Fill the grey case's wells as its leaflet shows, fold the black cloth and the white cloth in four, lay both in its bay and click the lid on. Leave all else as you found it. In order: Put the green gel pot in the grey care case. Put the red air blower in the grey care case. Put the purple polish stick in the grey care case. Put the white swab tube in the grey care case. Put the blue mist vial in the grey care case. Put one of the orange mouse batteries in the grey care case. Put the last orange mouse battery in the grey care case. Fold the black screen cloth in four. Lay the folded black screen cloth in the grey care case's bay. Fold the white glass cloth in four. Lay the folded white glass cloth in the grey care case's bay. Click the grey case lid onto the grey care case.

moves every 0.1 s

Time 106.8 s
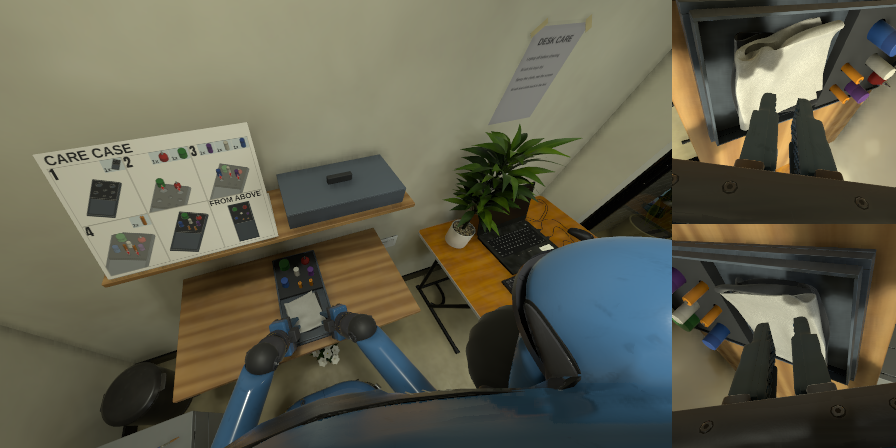C550 R493709322452579539519552417026e568650237 L469701316519578560475445580022e440651202

R535498521487507508500 L519457523497503491500
R534503527486507509500 L519459528496503490500
R534505528485507510500 L520460530496503490500
R536505528485507509500 L520458529497503491500
R537504527485507509500 L521456527497503491500
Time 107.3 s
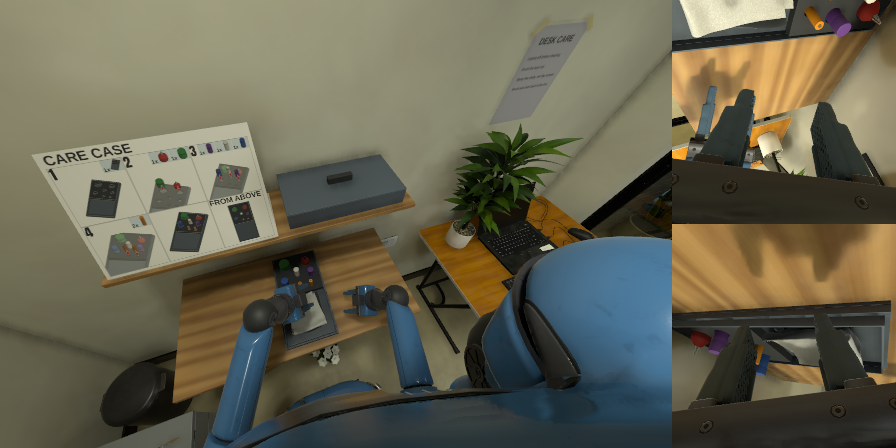C550 R513710336441577524499529404050e550653240 L480678330536577553470455584050e445655221

R537504526485508509500 L521455525497503491500
R536505527485508509500 L520454523497503491500
R535505526485507508500 L520453522497503492500
R529503522488506506500 L519452519498503493500
R520502516491504505500 L518451517498503493500
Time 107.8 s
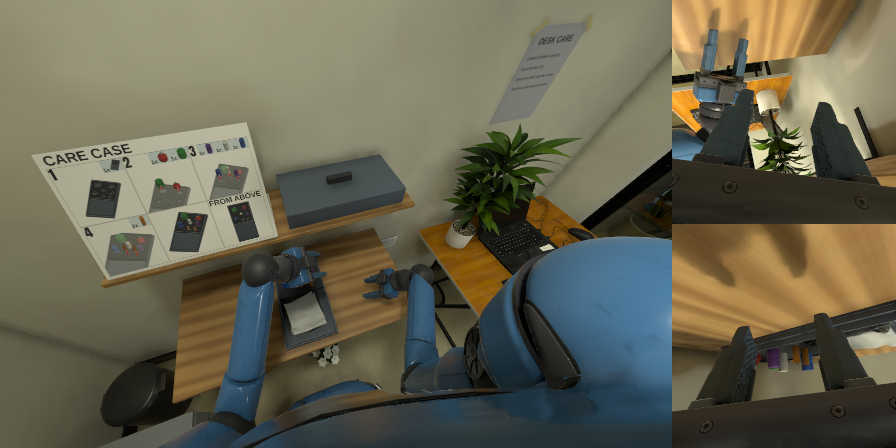C550 R531712349431571514484503401050e549655263 L491652342550573547469465588050e449653246

R510501507495502502500 L518450514499503493500
R503499502 L518449512499503494500
L517449511499503495500
R500499499500500500500 L517449512499503495500
L516450516498503494500
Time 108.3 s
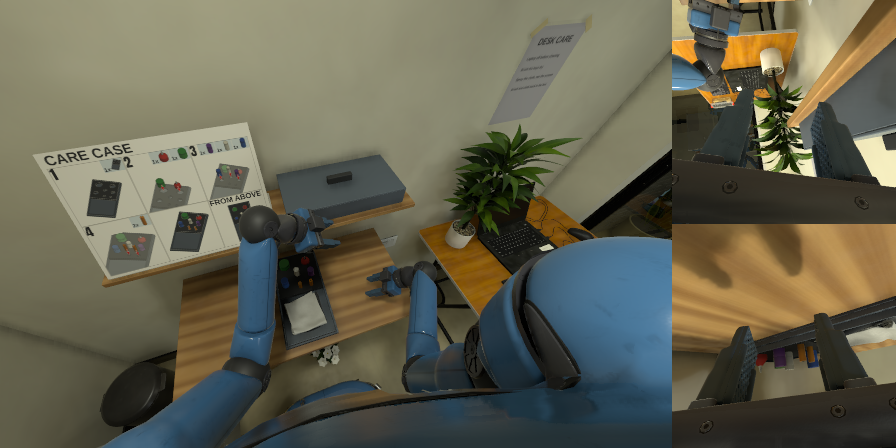C550 R533712350430571512483500402050e551655268 L501623350560568542470470591050e455644270

L515454522497502494500
L511462532495502494500
L507471541493501495500
L503481548492500496500
L500489551491500496500
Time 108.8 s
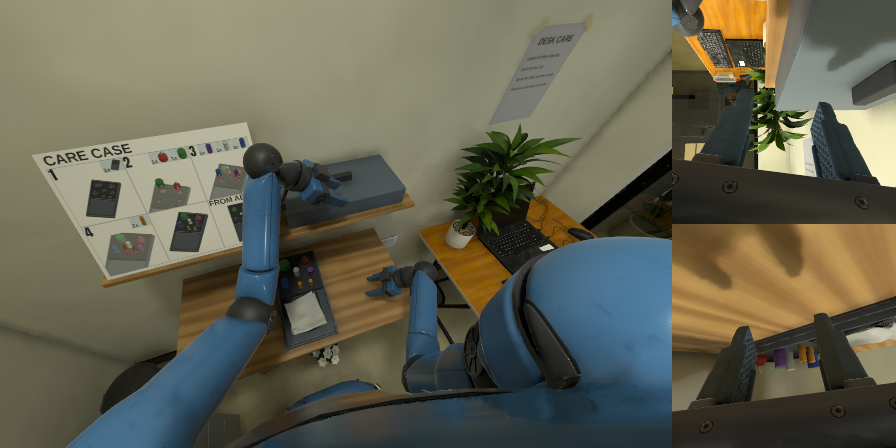C550 R533712350431571512483500402050e551655268 L506607371567567532470485594050e457625293

R500500500 L498493552491500496500
L497495550492500497500
L498496542493499497500
L498497532495499498500
L499498517498499499500
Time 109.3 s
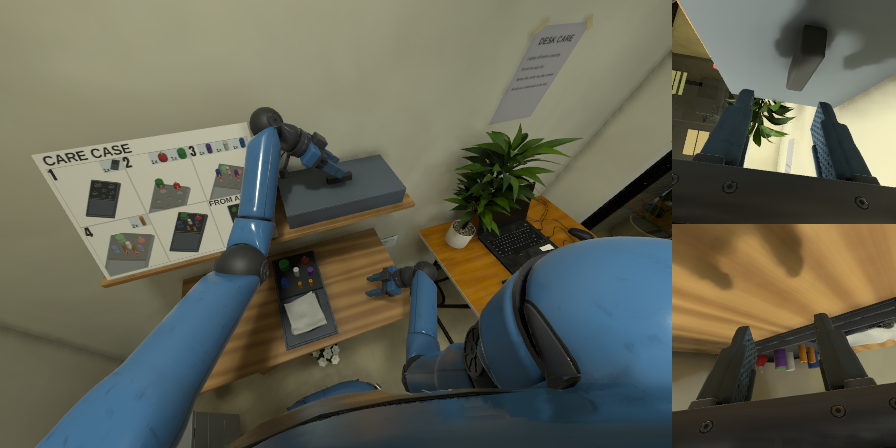C550 R533712350431571512483500402050e551655268 L505604393571567522470500596050e455602309

hold
hold
hold
L502512503
L505522506
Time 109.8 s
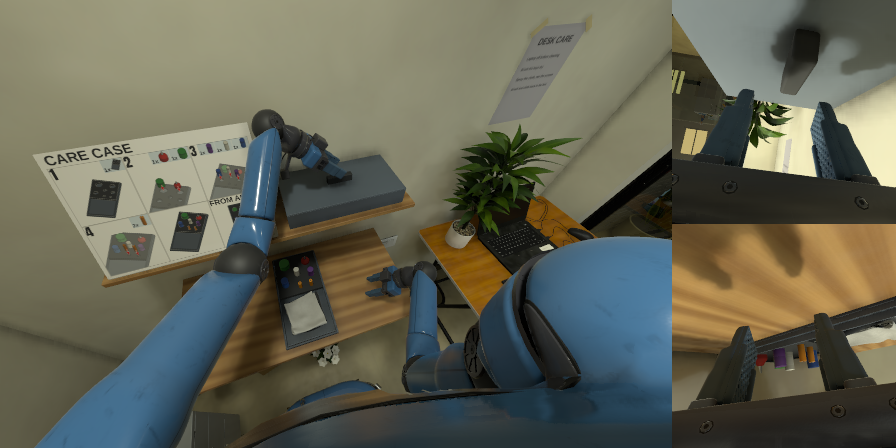C550 R533712350431571512483500402050e551655268 L505608395571567523470500595050e455602310

L506524506
L504520505
L502511502
hold
hold
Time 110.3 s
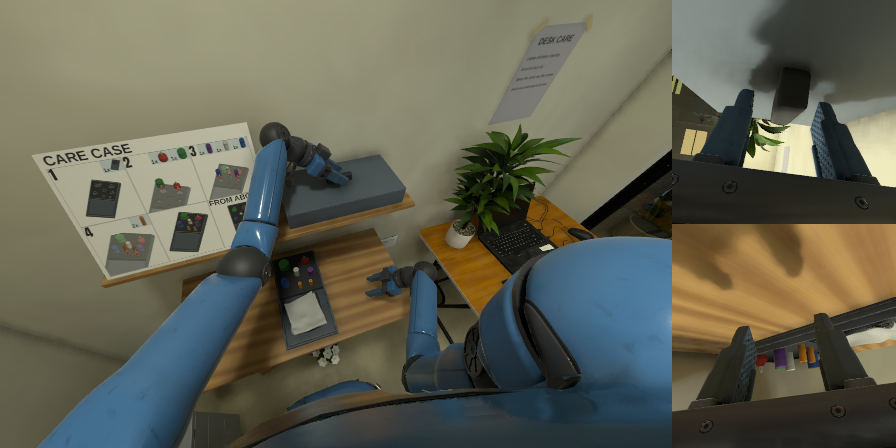C550 R533712350431571512483500402050e551655268 L507614396571567523470500595050e456603308

L500500500500500500460
L500500500499500500460
L500499500500500500460
hold
L500500500500500500460
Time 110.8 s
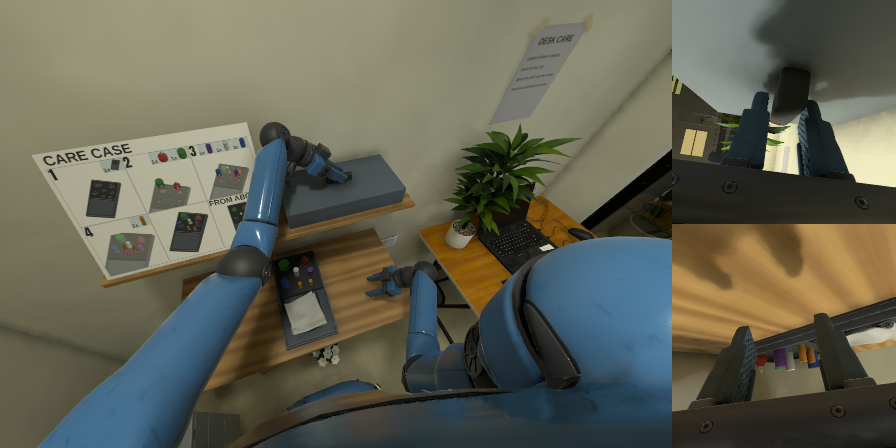C550 R533712350431571512483500402050e551655268 L507614396571567523470500595020e456603308

L500500499500500500473
hold
hold
L500498499
L500485494500500498500
L501472487501500495500
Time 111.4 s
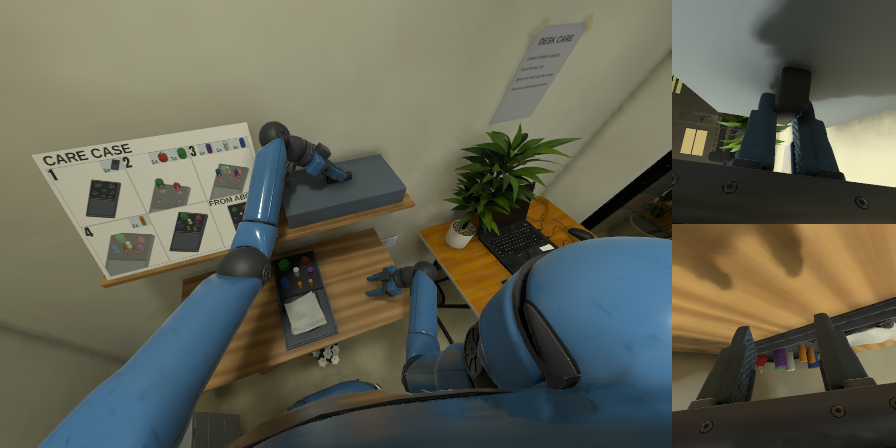C550 R533712350431571512483500402050e551655268 L507612395572566523469500595018e456604308

L505474470502500494500
L510484455502500495500
L514488448502501495500
L514489448502501494500
L514490449501501494500
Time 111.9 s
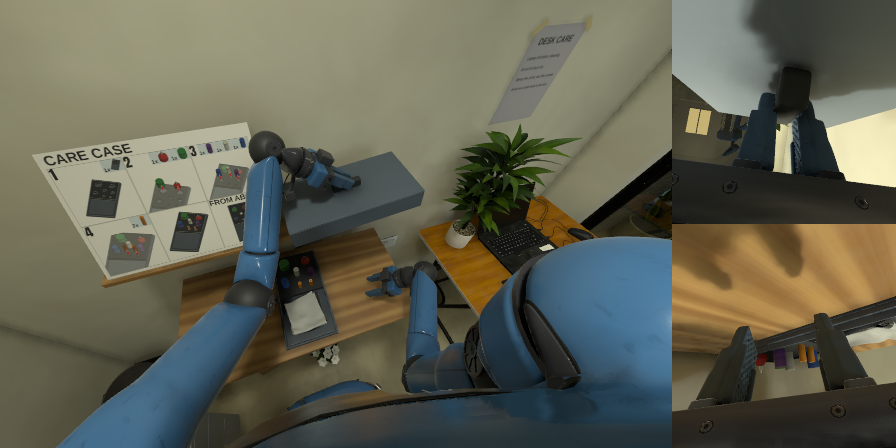C550 R533712350430571512483500402050e551655268 L512602373578557526469499595018e457621297

L514490450501501494500
L513490450502501494500
L512491449502501494500
L507497449501501495500
L501507453501501496500
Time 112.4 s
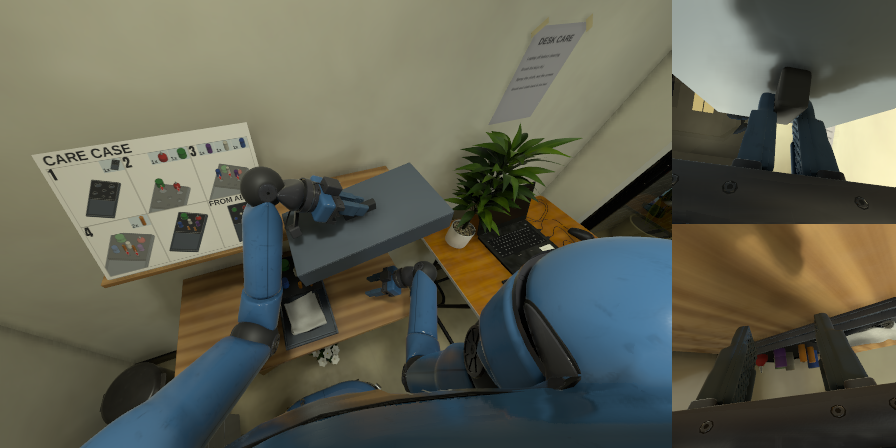C550 R533712350430571512483500402050e551655268 L518598344583548527469500595018e459635283

L489523466
L477536479500501501500
L471542487499500502500
L470543490499500502500
L471543490499500502500
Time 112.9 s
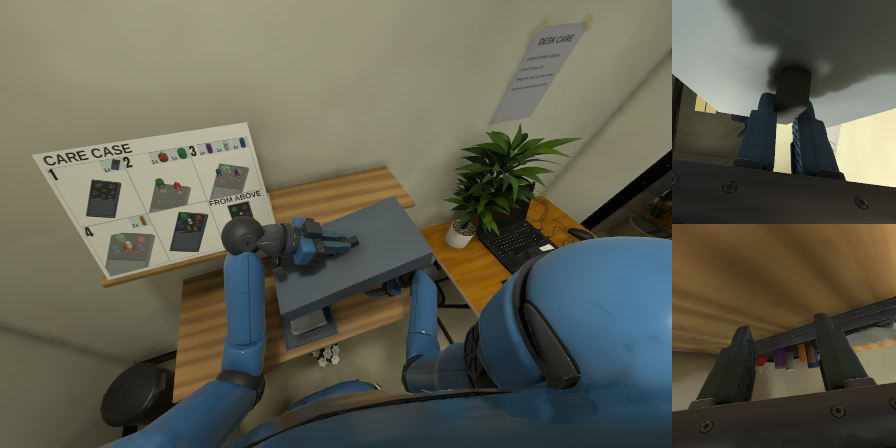C550 R533712350431571512483500402050e551655268 L506617332583549527469500595018e451648263

L472543489499500502500
L472543488499500502500
L472542489499499502500
L473542493499495503500
L475539498498491503500
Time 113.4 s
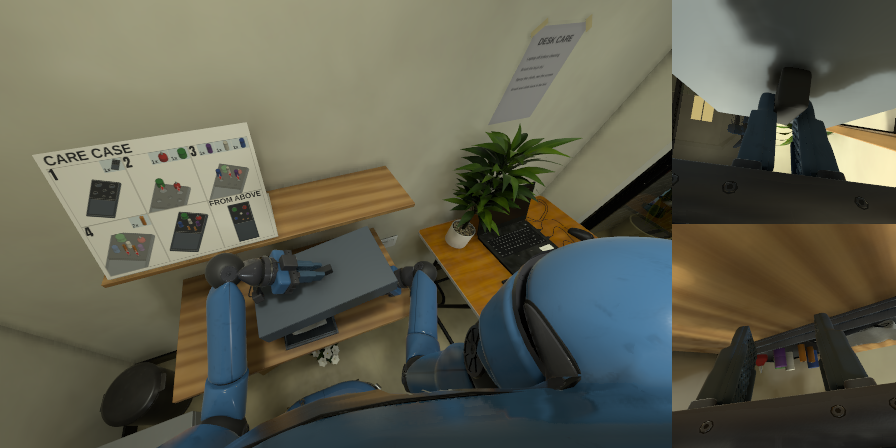C550 R533712350430571512483500402050e551655268 L490641327580552529467500594018e446654243

L482530503498487502500
L489520507498483502500
L493515508498482502500
L494513509498482501500
L493513509498482501500
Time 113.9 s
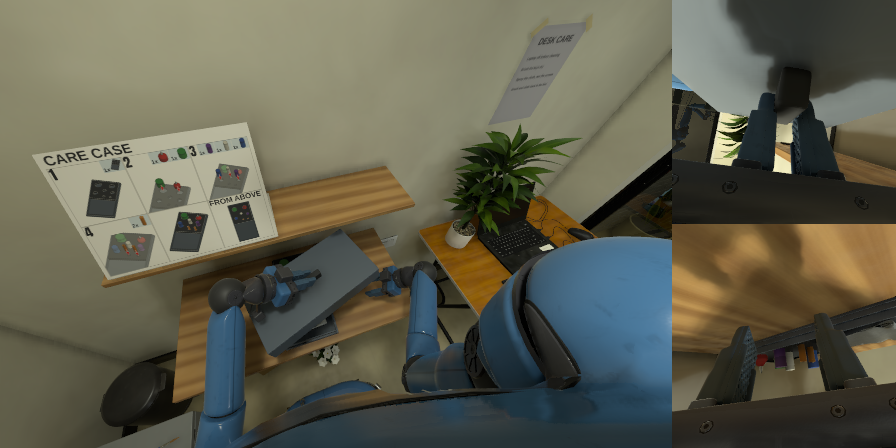C550 R533712350431571512483500402050e551655268 L484654331566556549439502579018e446655230

L492514509498483501500
L492514508498483501500
L492514508498482501500
L492513508498482501500
L492513508498483501500
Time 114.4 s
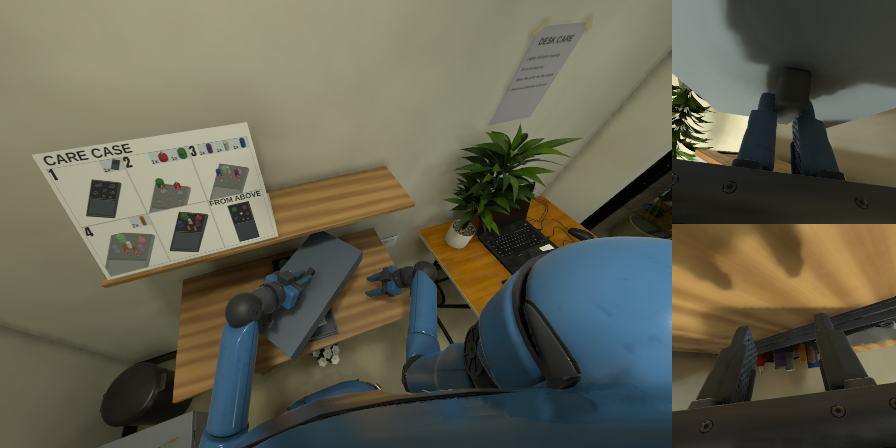C550 R533712350431571512483500402050e551655268 L479662336545560566416503554018e446655223

L492514507498483502500
L492515507498482502500
L492514507498482501500
L492513507498483501500
L492513507498483501500
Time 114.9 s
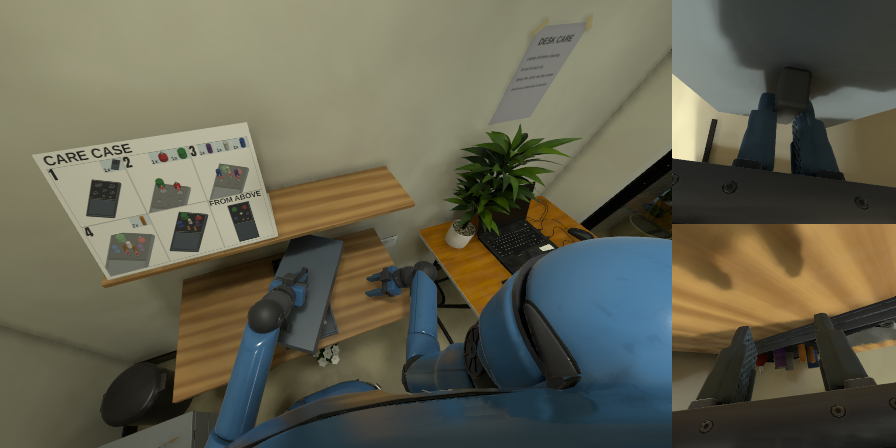C550 R533712350431571512483500402050e551655268 L474670340518564575402502522018e445655222

L492514506498483501500
L491514506498483501500
L491514508498482501500
L491516512498482501500
L492516515499483501500
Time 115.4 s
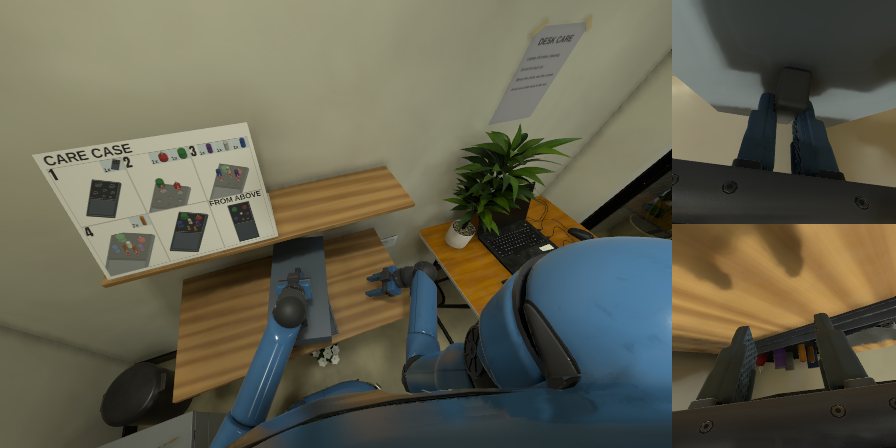C550 R533712350431571512483500402050e551655268 L469679345490567574401500487018e447655229

L493514515500486500500
L495510513500490500500
L497505507500495500500
hold
hold
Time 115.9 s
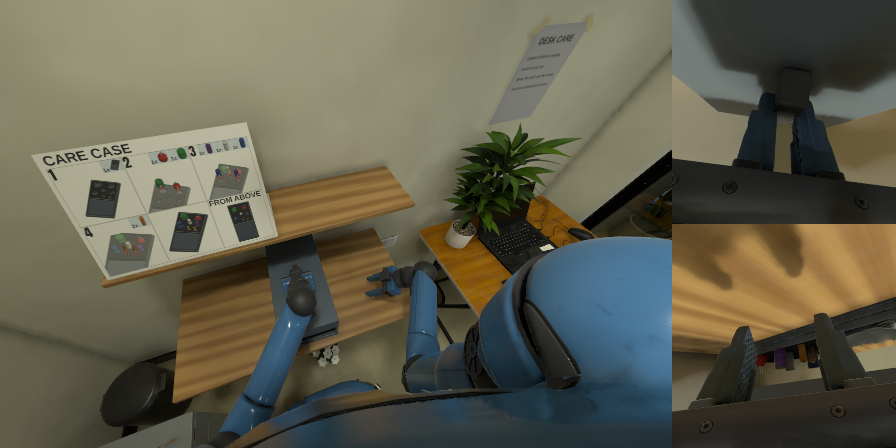C550 R533712350431571512483500402050e551655268 L467684351478567571404500471018e450655235

L500499499500500500500
L500502500
L498514501500500498500
L496527502500500497500
L495530502500500497500
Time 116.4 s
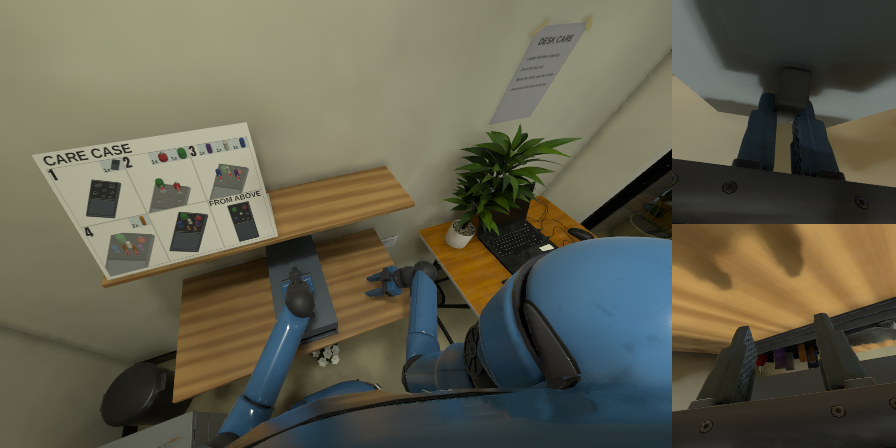C550 R533712350431571512483500402050e551655268 L466690352480567571404502471018e449655235

L496525501500500497500
L498517500
L500510499
L503504498
L505501497
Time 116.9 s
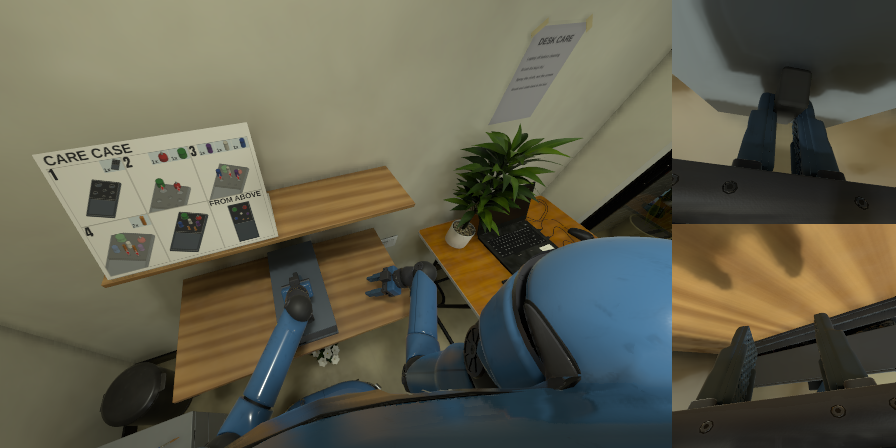C550 R533712350431571512483500402050e551655268 L465699352481568571404505471018e449655235

L505502498500500501500
L503504499500500503500
L502505500500500503500
L501504500501500502500
L500502500
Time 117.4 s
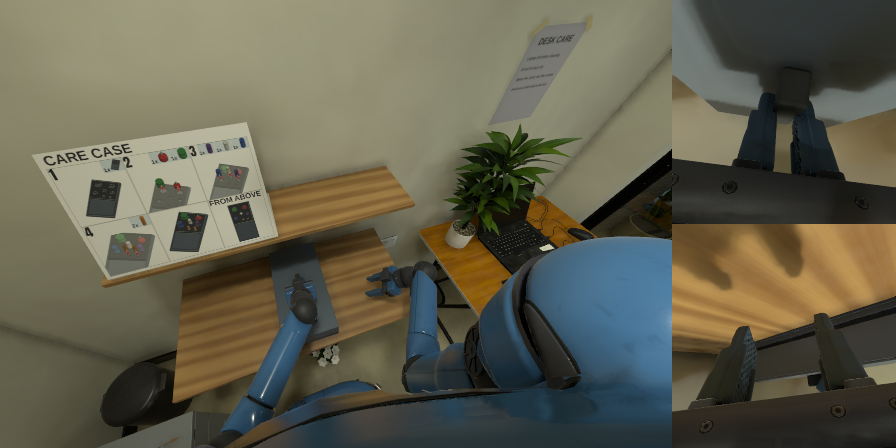C550 R533712350431571512483500402050e551655268 L467702351479567572404501471018e450655236

L500501499500500501500
hold
hold
hold
L499501499
L499504499
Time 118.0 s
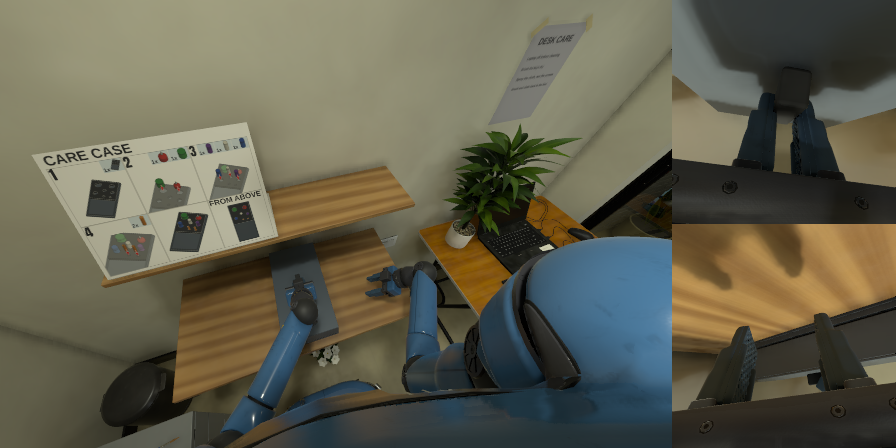C550 R533712350431571512483500402050e551655268 L467702351478566572404500471018e450655236

L500505499
L500507499
L499509499
L499511499
L499514499
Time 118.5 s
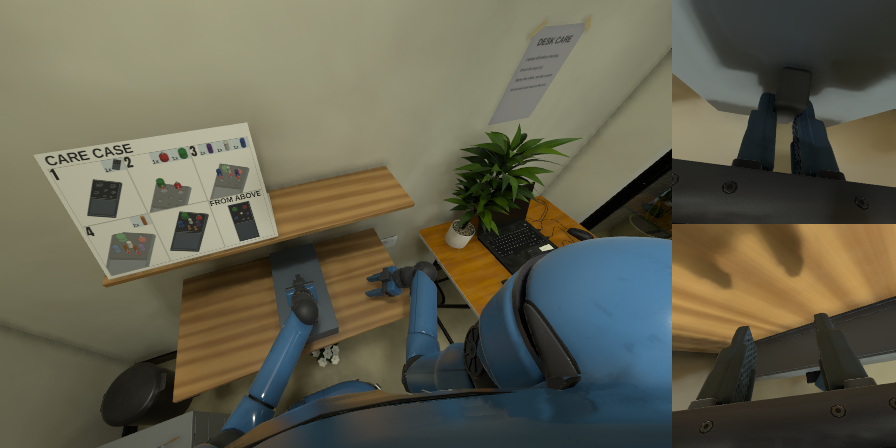C550 R533712351431571512483500402050e551655269 L467703352478566572404500471018e450655237

L499516499
L499500500
hold
hold
hold
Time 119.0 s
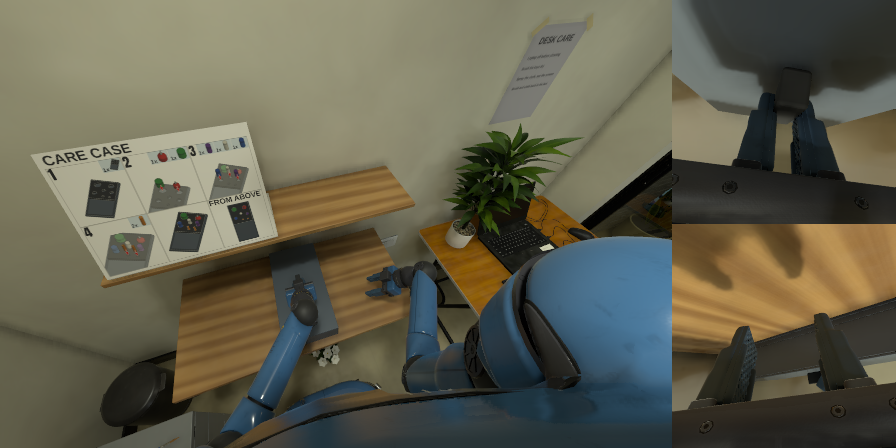C550 R533712350431571512483500402050e551655268 L467703351478566572404500471018e450655235

hold
hold
L499498500
L499496500
hold
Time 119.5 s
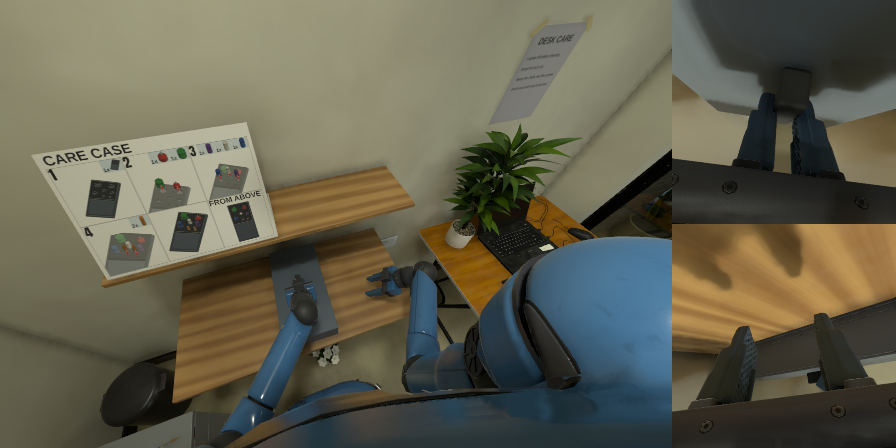C550 R533712350431571512483500402050e551655268 L467703351479566572404500471018e449655235

hold
hold
L500499499
L500500500500499500527
L500500500
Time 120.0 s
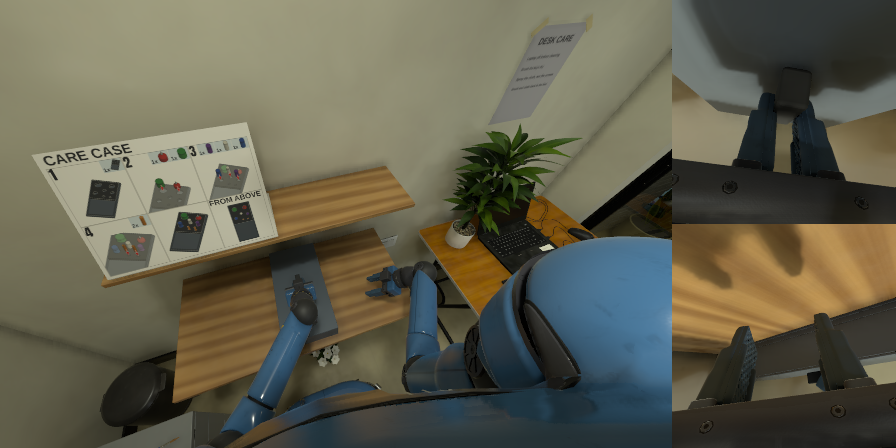C550 R533712350431571512483500402050e551655268 L467703351478566572404500471018e450655236

L500500500500500500500
hold
hold
hold
L500498498
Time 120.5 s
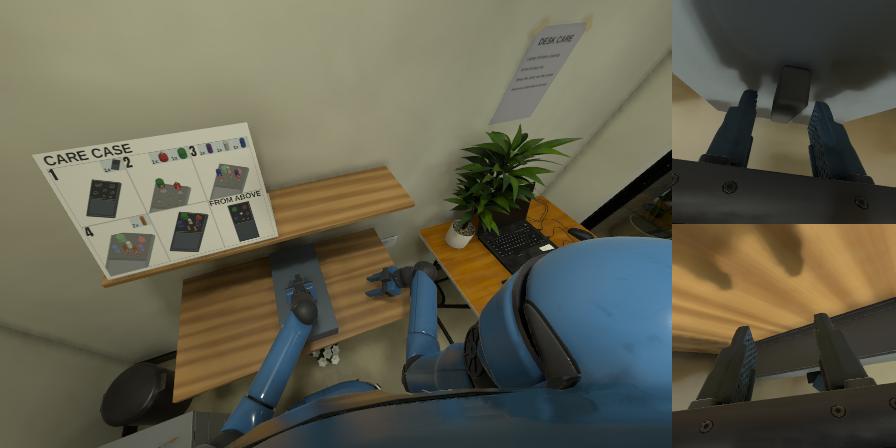C550 R533712350431571512483500402050e551655268 L467703352478566572404500471045e450655236

L502489492
L503479484
L496474477
L487474473
L479477472
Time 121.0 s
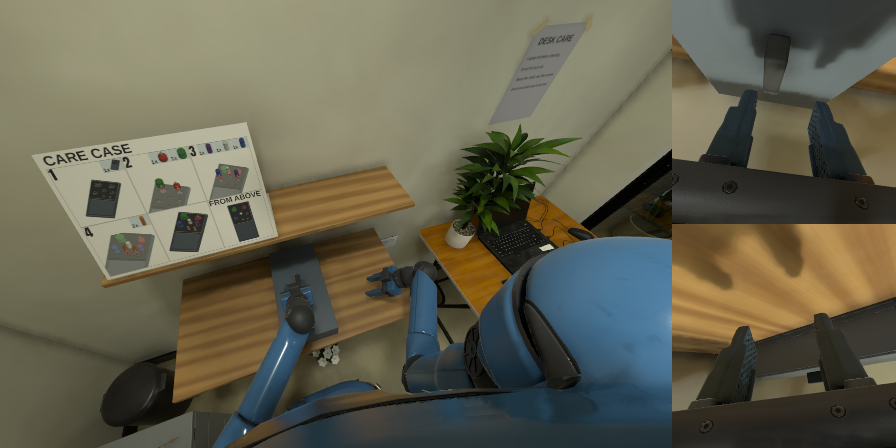C550 R533712350430571512483500402050e551655268 L465692342479566572404500471045e446655227

L474482474
L477487479
L483491485
L491495492
hold
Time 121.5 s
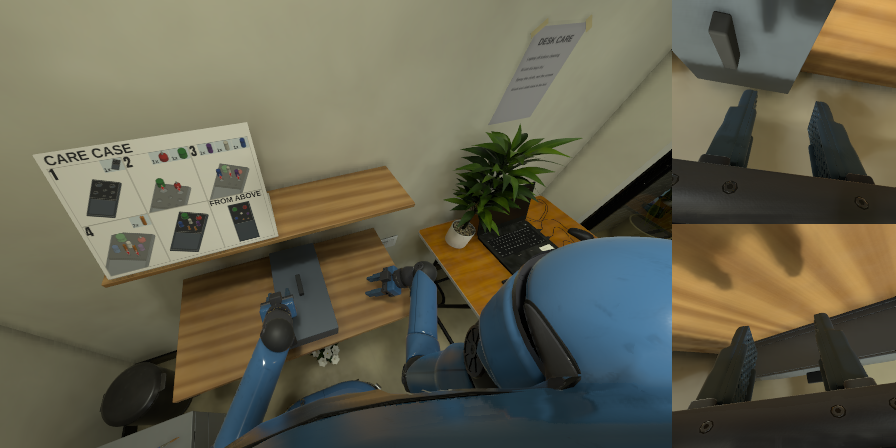C550 R533712350431571512483500402050e551655268 L455685332479566572404500471045e442654215

hold
hold
hold
hold
hold
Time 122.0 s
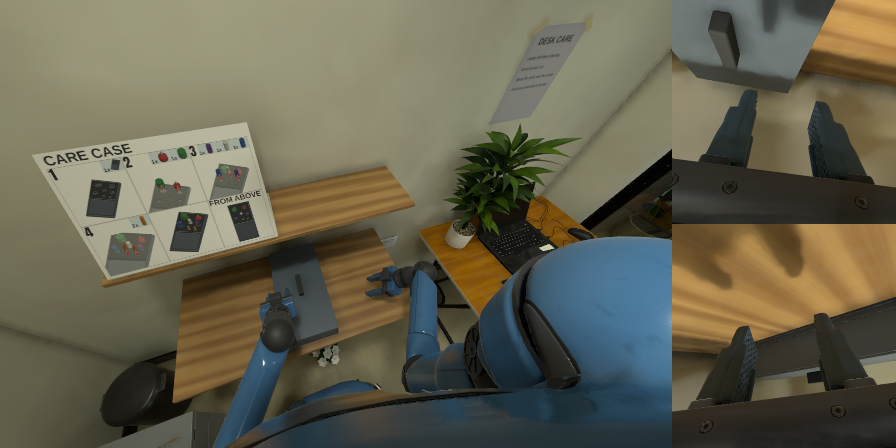C550 R533712350431571512483500402050e551655268 L455685332478566572404500471045e442654215

hold
hold
hold
hold
hold
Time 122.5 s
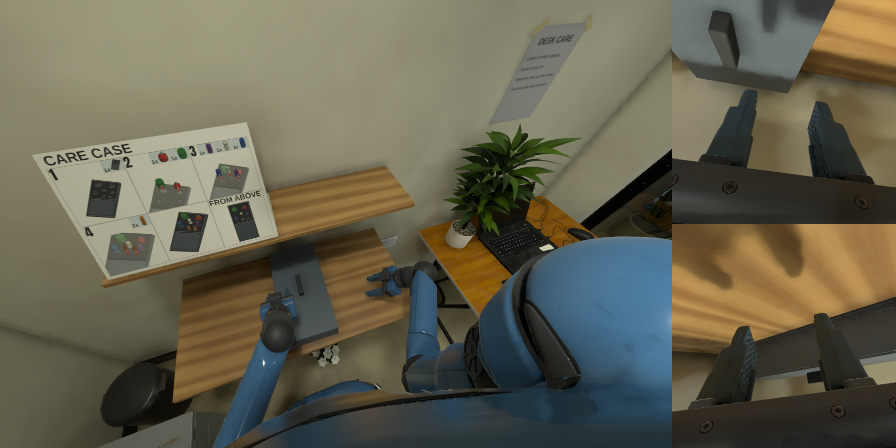C550 R533712350431571512483500402050e551655268 L455685332478566572404500471045e442654215

done
